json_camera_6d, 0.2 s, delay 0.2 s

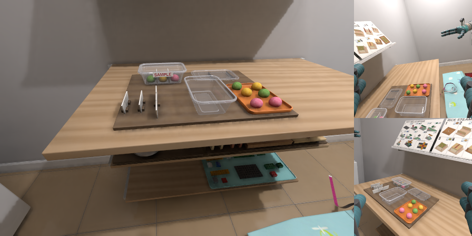R 467 -161 75, -71 -35 61, 68 -56 47, 126, tips 0 -75 146, 12 74 147, -12 74 147. L -142 -235 72, 92 -17 35, 34 77 -54, 126, tips 0 75 145, 12 -74 147, -12 -74 147. Base. Head -14 36. Camera 233, 0 -81 -59
{"right": {"position": [0.467, -0.161, 0.075], "rotation": [-0.176, -0.750, -0.638, 0.683, -0.560, 0.469], "gripper": 0.126, "thumb": [0.000, -0.075, 0.146], "index": [0.012, 0.074, 0.147], "middle": [-0.012, 0.074, 0.147]}, "left": {"position": [-0.142, -0.235, 0.072], "rotation": [0.177, -0.613, -0.770, 0.342, 0.772, -0.536], "gripper": 0.126, "thumb": [0.000, 0.075, 0.145], "index": [0.012, -0.074, 0.147], "middle": [-0.012, -0.074, 0.147]}, "base": [0.000, 0.000, 0.000], "head": [-0.249, 0.630]}

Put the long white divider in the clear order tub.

{"right": {"position": [0.467, -0.161, 0.075], "rotation": [-0.176, -0.750, -0.638, 0.683, -0.560, 0.470], "gripper": 0.126, "thumb": [0.000, -0.075, 0.146], "index": [0.012, 0.074, 0.147], "middle": [-0.012, 0.074, 0.147]}, "left": {"position": [-0.141, -0.235, 0.072], "rotation": [0.177, -0.613, -0.770, 0.341, 0.772, -0.536], "gripper": 0.126, "thumb": [0.000, 0.075, 0.145], "index": [0.012, -0.074, 0.147], "middle": [-0.012, -0.074, 0.147]}, "base": [0.096, -0.019, -0.087], "head": [-0.250, 0.627]}
